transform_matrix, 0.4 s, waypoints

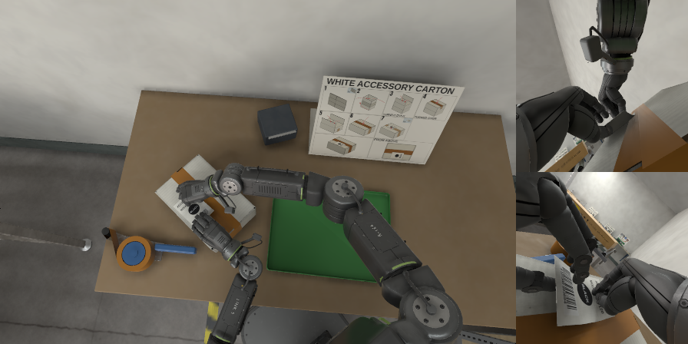R 620 40 116, 16 31 -94, 43 83 35, 0, tips 11 36 100, 19 40 105, 3 40 104, -10 42 102, -23 71 92. L 547 30 134, 82 18 -54, -52 -13 -84, 12, tips 12 -27 104, 18 -52 105, 4 -52 105, -10 -51 102, -23 -54 92. Base. Camera 311 -4 1066, 26 -19 -95, -59 -81 0
right matrix: -0.887 0.432 0.164 0.620 0.462 0.832 0.307 0.040 -0.004 0.348 -0.938 0.116; gripper: 0.000; thumb: 0.011 0.036 0.100; index: 0.019 0.040 0.105; middle: 0.003 0.040 0.104; ring: -0.010 0.042 0.102; little: -0.023 0.071 0.092
left matrix: 0.226 -0.524 0.821 0.547 -0.974 -0.132 0.184 0.030 0.012 -0.841 -0.541 0.134; gripper: 0.012; thumb: 0.012 -0.027 0.104; index: 0.018 -0.052 0.105; middle: 0.004 -0.052 0.105; ring: -0.010 -0.051 0.102; little: -0.023 -0.054 0.092
base: 0.000 0.000 0.000

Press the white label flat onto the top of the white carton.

right matrix: -0.891 0.427 0.157 0.620 0.455 0.837 0.306 0.040 -0.001 0.344 -0.939 0.111; thumb: 0.009 0.035 0.100; index: 0.020 0.042 0.105; middle: 0.002 0.041 0.106
left matrix: 0.224 -0.524 0.822 0.495 -0.974 -0.123 0.187 0.043 0.003 -0.843 -0.538 0.164; gripper: 0.011; middle: 0.004 -0.051 0.105; ring: -0.010 -0.052 0.102; little: -0.024 -0.054 0.092
